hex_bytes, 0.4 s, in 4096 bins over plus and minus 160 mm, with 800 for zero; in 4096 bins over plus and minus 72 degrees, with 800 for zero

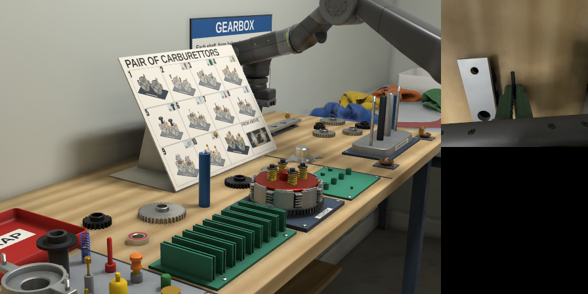R 105 387 1676, 0 100 0, -84 0 54, 5. Base. Camera 394, 0 26 97, 100 -1 0

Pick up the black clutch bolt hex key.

8008016FE80680E80EFFF800800800
